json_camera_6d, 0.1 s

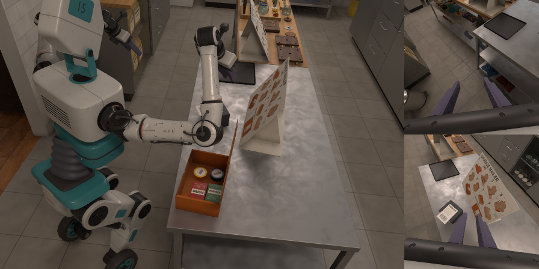R 104 -223 1256, 34 32 89, 76 46 -45, 26. L -343 -423 1657, 33 31 89, 77 45 -45, 65. Base. Camera 1023, 5 -74 -67
{"right": {"position": [0.104, -0.223, 1.256], "rotation": [0.550, -0.830, 0.088, 0.764, 0.458, -0.454], "gripper": 0.026}, "left": {"position": [-0.343, -0.423, 1.657], "rotation": [0.544, -0.834, 0.091, 0.771, 0.454, -0.448], "gripper": 0.065}, "base": [0.000, 0.000, 0.000]}

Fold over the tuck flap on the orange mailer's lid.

{"right": {"position": [0.104, -0.223, 1.256], "rotation": [0.550, -0.830, 0.087, 0.764, 0.459, -0.454], "gripper": 0.026}, "left": {"position": [-0.342, -0.423, 1.656], "rotation": [0.544, -0.834, 0.090, 0.771, 0.454, -0.447], "gripper": 0.065}, "base": [-0.006, 0.000, -0.066]}
